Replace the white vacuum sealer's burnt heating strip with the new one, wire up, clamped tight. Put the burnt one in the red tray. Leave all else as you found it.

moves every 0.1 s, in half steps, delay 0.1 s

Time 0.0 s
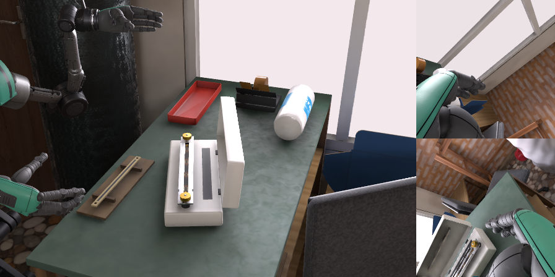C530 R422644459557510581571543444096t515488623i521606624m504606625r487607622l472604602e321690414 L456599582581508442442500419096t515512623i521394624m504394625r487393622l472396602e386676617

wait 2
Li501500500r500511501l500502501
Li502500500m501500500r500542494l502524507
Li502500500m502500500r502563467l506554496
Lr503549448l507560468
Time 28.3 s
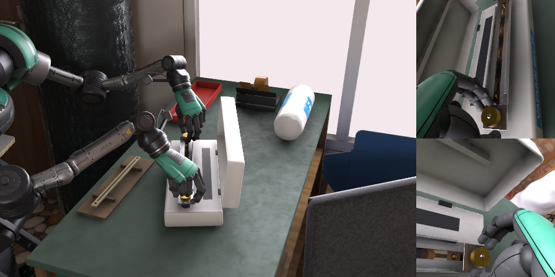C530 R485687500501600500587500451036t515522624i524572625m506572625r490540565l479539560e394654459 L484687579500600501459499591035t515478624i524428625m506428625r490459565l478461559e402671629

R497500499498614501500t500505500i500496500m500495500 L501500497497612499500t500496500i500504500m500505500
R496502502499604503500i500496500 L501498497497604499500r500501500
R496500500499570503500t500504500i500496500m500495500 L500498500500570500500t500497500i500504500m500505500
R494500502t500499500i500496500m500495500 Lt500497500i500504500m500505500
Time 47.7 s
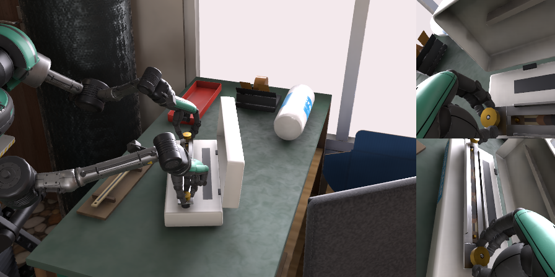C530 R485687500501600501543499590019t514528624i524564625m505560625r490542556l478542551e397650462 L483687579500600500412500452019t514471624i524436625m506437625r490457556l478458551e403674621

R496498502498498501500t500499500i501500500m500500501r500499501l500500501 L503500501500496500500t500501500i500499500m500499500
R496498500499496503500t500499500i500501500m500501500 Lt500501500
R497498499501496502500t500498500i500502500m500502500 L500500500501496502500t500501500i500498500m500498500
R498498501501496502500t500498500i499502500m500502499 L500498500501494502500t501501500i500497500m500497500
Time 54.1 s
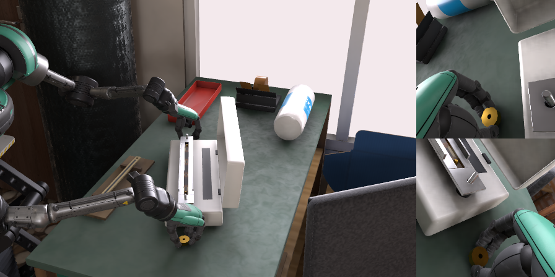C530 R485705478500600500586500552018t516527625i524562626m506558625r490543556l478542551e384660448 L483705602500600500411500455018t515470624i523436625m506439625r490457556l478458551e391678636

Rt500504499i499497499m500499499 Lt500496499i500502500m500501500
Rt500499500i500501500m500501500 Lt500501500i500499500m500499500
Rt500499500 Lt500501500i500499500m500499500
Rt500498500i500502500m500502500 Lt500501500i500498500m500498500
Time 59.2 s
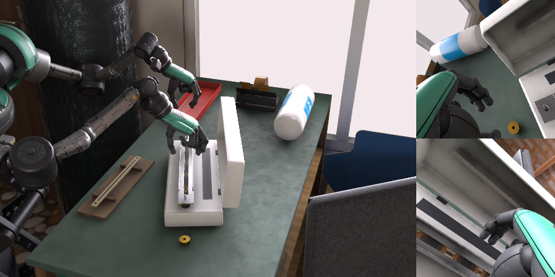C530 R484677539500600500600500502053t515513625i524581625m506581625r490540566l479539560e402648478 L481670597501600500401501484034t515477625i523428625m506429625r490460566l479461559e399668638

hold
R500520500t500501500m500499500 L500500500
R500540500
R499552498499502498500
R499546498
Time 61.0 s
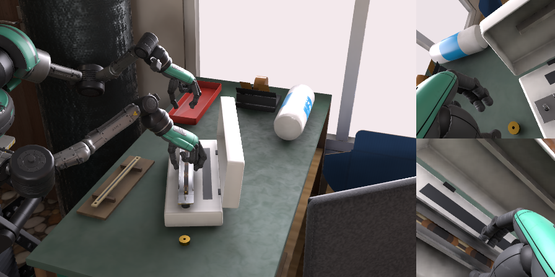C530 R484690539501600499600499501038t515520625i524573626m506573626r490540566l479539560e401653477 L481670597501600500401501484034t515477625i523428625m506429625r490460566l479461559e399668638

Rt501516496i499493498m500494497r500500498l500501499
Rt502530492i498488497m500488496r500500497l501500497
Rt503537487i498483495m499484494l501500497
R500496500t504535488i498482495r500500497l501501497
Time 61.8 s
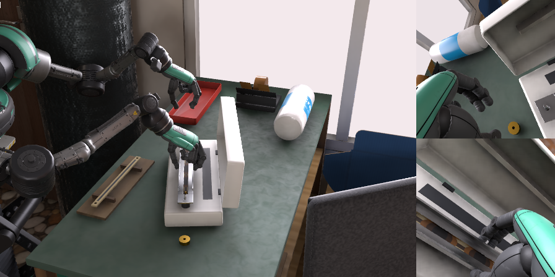C530 R485689539501600499600499501034t515522624i524570626m506571625r491540561l479539554e401653477 L481670597500600500401500484034t515477625i523428625m506429625r490460566l479461559e399668638

R496482502m500483493r499500497l500501498
R497482499
R499482498
R500482500r500501499l500501499
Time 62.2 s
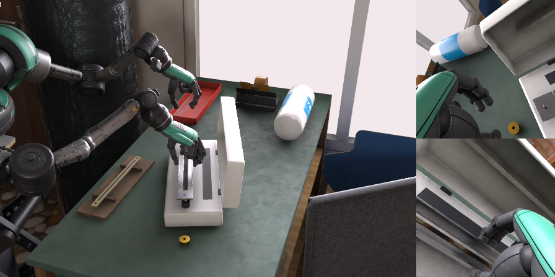C530 R484686539501600499600499501034t515522624i524570626m506570625r490540558l479540552e401651477 L481670597500600500401500484034t515477625i523428625m506429625r490460566l479461559e399668638

R501480502
R499480503
R497480499r500501499l500501499
R497482499
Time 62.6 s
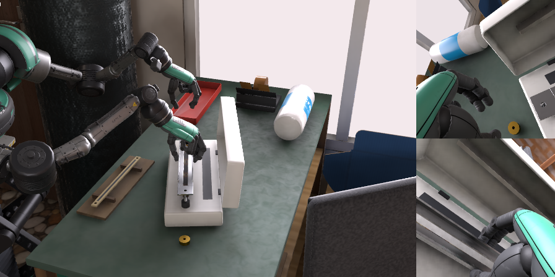C530 R484683539501600499600499501034t515522624i524570626m506570625r490541557l478541551e402650477 L481670597500600500401500484034t515477625i523428625m506429625r490460566l479461559e399668638

R499482498
Rr500502499
hold
R498498501
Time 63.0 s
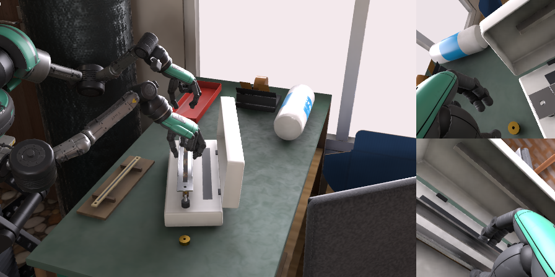C530 R484680539501600499600499501034t515522624i524570626m506570625r490543556l478542551e402649477 L481670597500600500401500484034t515477625i523428625m506429625r490460566l479461559e399668638

hold
R499496498501498497500 L498498496t500499500i500501500m500501500
R496494480501494493500 L501500476500504500500
R493490457502490488500 L503504449500506500500
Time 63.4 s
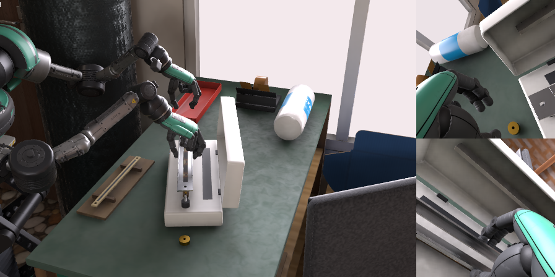C530 R484680538503600500600497503034t515522624i524570626m506570625r490543556l478542551e401650475 L481671595500600500401500485032t515477624i523429625m506430625r490460566l479461559e400668637

R492488432504484483500 L506506420500510500500
R492484417504480479500e456514403 L507506400500512500500
R490484407505476476500e444512395 L506510387500514500500
R489484405507476475500e435510399 L505512386500514500500
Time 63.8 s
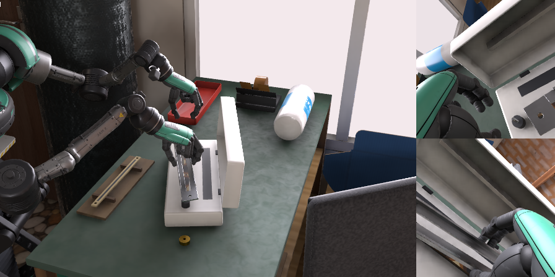C530 R483678524515599503598485514034t515521624i524570626m506570625r490543556l478542551e396653462 L482672580500600500400500491032t515476624i523429625m506430625r490460566l479461559e404668629

R487488404507476475500 L505516386500510500500
R488488403507476475500 L503518386500506500500
R488494403509476475500 L501524392499504498500
R491498404512476476500 L498524401499502498500
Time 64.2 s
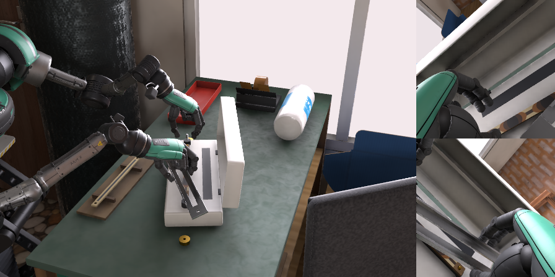C530 R482675505531594511590467529034t515521624i524570626m506570625r490543556l478542551e382655442 L483676556499600500400499498032t515476624i523429625m506430625r490460566l479461559e409668615

R489502405512476476500 L498520421e510494451
R490502407512476476500 L497514441
R491504409512476478500 L500508470
R494500416511480478500
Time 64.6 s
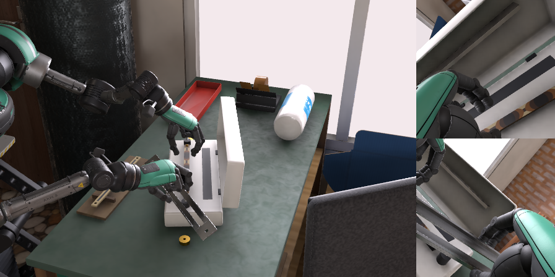C530 R480676486544586525576450541034t515521624i524570626m506570625r490543556l478542551e366654430 L483680541500600500400500498032t515476624i523429625m506430625r490460566l479461559e412667604

R495500431510484481500
R496502448507486486500 L498498501
R497500471505492491500
hold
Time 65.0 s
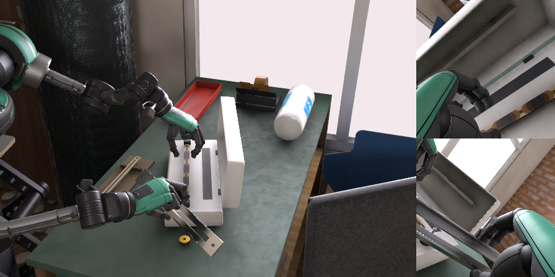C530 R479676473550579535565439545034t515521624i524570626m506570625r490543556l478542551e359657428 L483680540500600500400500498032t515476624i523429625m506430625r490460566l479461559e412667603

hold
hold
hold
L501516502500498500500
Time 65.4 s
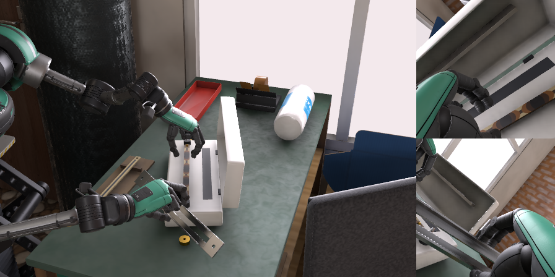C530 R479676473551579535565438545034t515521624i524570626m506570625r490543556l478542551e359658428 L483680540500600500400500498032t515476624i523429625m506430625r490460566l479461559e412667603

L503534501500496500500i500501500
L503548501500496500500
L502546499500496500500
L500538500
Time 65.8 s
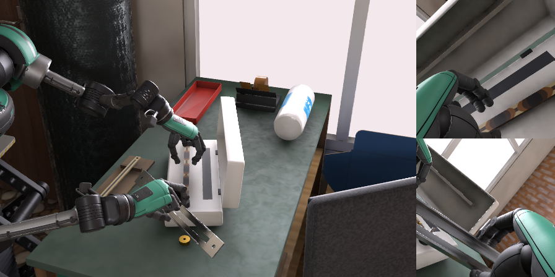C530 R479676473551579535565438545034t515521624i524570626m506570625r490543556l478542551e359658428 L484688540500600500400500496031t515476625i523430625m506430625r490460566l479461559e410670603

L498528501
L499520503
L498514501
L500508500
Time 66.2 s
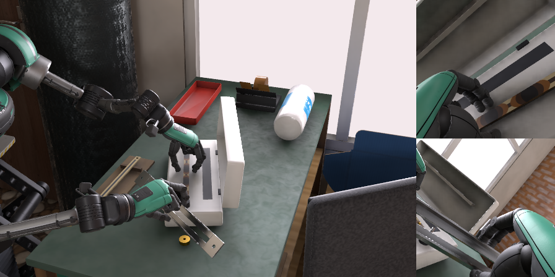C530 R479676473551579535565438545034t515521624i524570626m506570625r490543556l478542551e359658428 L484693541500600500400500495031t515476625i523430625m506430625r490460566l479461559e409672603

hold
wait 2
L498498501
L498494501t500497500i501502500m500502500
L498492501t500495500i500504500m500505500
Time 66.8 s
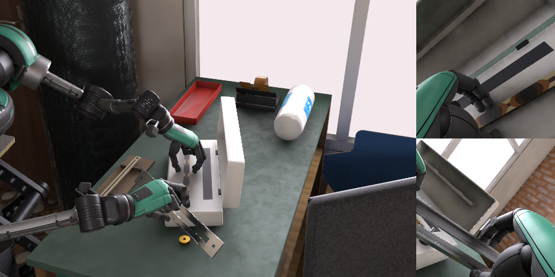C530 R479676473551579535565438545034t515521624i524570626m506570625r490543556l478542551e359658428 L484693541500600500400500495031t515476624i523430625m506430625r490460566l479461559e409672603

Lt500495500i500504500
Lt500495500i500504500m500505500
Lt500496500i500504500m500505500
Lt500496500i500504500m500505500
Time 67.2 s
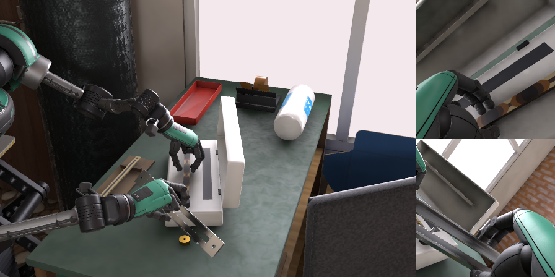C530 R479676473551579535565438545034t515521624i524570626m506570625r490543556l478542551e359658428 L484692541500600500400500495021t515471624i524435625m506435625r490460566l479461559e409672603

Lt500496500i500505500m500505500
Lt500496500i500505500m500499500
Rt504536487m499484495 Lt499500500i500505500m500499500
Lt500492498i499503499m500505498
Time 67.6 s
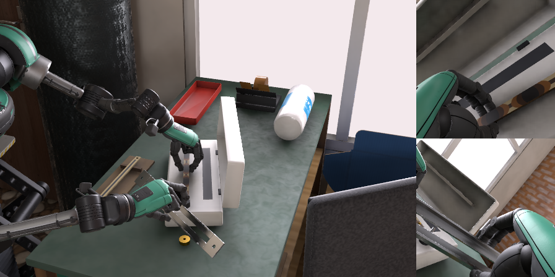C530 R479676473551579535565438545034t515521624i524570626m506570625r490543556l478542551e359658428 L484692541500600500400500495013t515468625i524439626m506438626r490460566l479461559e409672603

Lt501484494i498507497m500509496r500500497l500500498
Lt502478491i498510495m499511495
Lr500500497l501500497
L500496500m499511496r500500497l501499497
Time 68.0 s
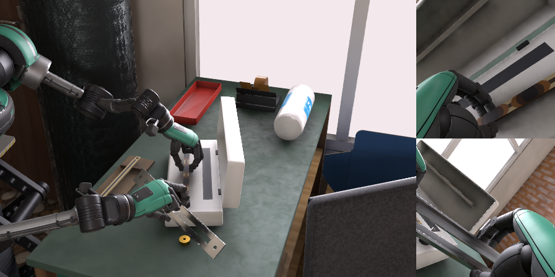C530 R479676473550579535565438545034t515521624i524570626m506570626r490543556l478542551e359658428 L484692541500600500400500495011t515466624i523440625m507439625r490460564l479461558e409672603

L500492500t503480493r500500497
L500490500r500500497l500500498
L498488501r500499497l500500498
L498486501
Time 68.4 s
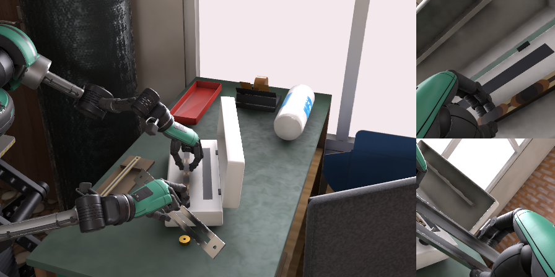C530 R479676473551579535565438545034t515521624i524570626m506570626r490543556l478542551e359658428 L484691541500600500400500495011t515466624i524440625m506440625r490460560l479460555e409671603

L500484500i498510497r500499498l500499498
L500482500
L498480501
L498486501r499499499l500499499
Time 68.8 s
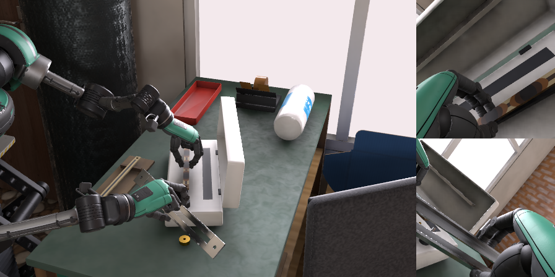C530 R479676473551579535565438545034t515521624i524570626m506570626r490543556l478542551e359658428 L484688541500600500400500495011t515466624i523440625m506440626r490459558l479460552e410670602

hold
hold
L497476503499500498500t501480492r500499499l500499499
L496452510500500496500
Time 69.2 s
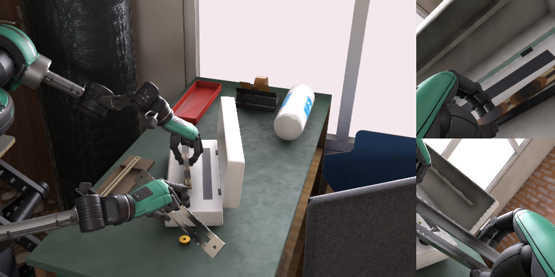C530 R479676473551579535565438545034t515521624i524570626m506570626r490543556l478542551e359658428 L484687541500600500400500495010t516466624i523440625m506440625r490458557l478459551e410670602

L488430529500502489500
L478422546501502480500e499492550
L473416561500502474500e495494567
L471416566500502474500
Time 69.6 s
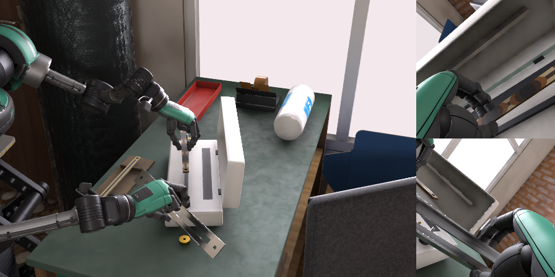C530 R479676472550579535565438545034t515521624i524570626m506570626r490543556l478542551e359658428 L482674546508600500400508496010t516465624i523440625m506440625r490458556l478458551e411668607

L469416567500504474500
L469414567501504471500
L469414567501504471500
L469414567502502473500
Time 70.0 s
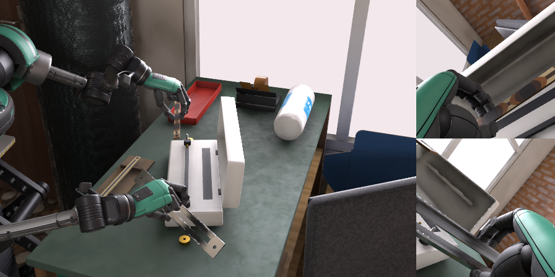C530 R479676473550579535565438545034t515521624i524570626m506570626r490543556l478542551e359658428 L477657559527596500404527498010t516465624i523440625m506440625r490458556l478458551e408667621

L471420562501502476500
L475430556501502476500
L480442545501502480500
L484454535500502485500
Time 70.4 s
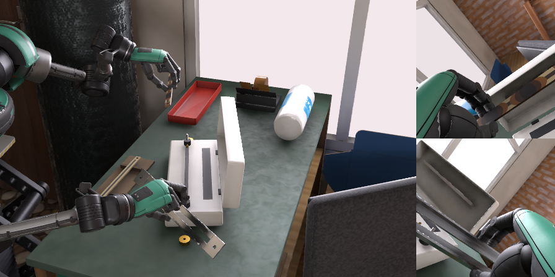C530 R479676473551579535565438545034t515521624i524570626m506570626r490543556l478542551e359658428 L471641571545589499411545500010t516465624i523440625m506440625r490458556l478458551e405665632

L490474519
hold
hold
hold
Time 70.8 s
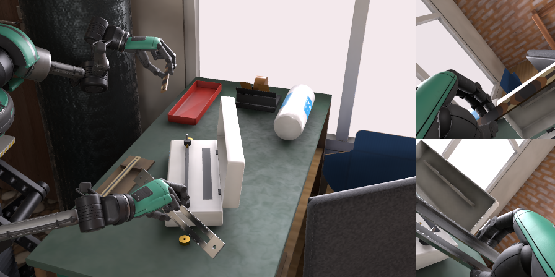C530 R479676473551579535565438545034t515521624i524570626m506570626r490543556l478542551e359658428 L470635576551586499414551501010t516465624i523440625m506440625r490458556l478458551e403664636

Rm499484493
L499498503
Lt500480493r500499500e501518482
Le501540454
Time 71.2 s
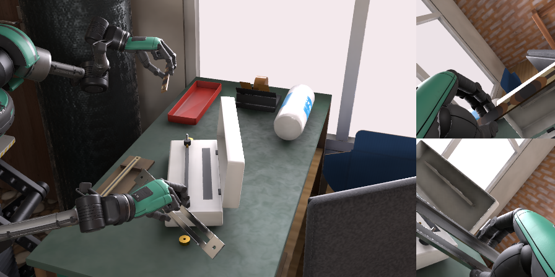C530 R479676473551579535565438545034t515521624i524570626m505570625r490543556l478542551e359658428 L470634576551586499414551501010t516465624i523440625m506440625r490458556l478458551e403665635

Le499554434
Le496552428
Le495548424
L498500501e493544421
